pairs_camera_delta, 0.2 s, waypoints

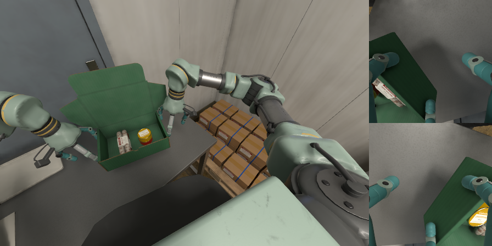R -61 5 605, -19 72 67, -89 17 -43, 103, tips 0 -59 146, 52 30 147, -52 30 147. L -366 107 510, 19 59 79, -89 45 -12, 103, tips 0 60 147, 52 -30 147, -52 -30 147. Base. Camera 648, 0 -66 -75

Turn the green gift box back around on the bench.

R: position x=-6 y=+2 z=-5 rotation rx=+0.3 ry=+0.0 rz=+0.1 grip=+13 thumb thumb_x=+0 thumb_y=+0 thumb_z=+0 index index_x=+2 index_y=+18 index_z=-3 middle middle_x=-1 middle_y=+11 middle_z=-2 | L: position x=+7 y=-3 z=-1 rotation rx=+0.0 ry=-0.1 rz=+0.0 grip=+16 thumb thumb_x=+0 thumb_y=+0 thumb_z=-1 index index_x=+5 index_y=-20 index_z=-4 middle middle_x=-4 middle_y=-11 middle_z=-2 | base forward=+0 left=+0 turn_left=+0.0
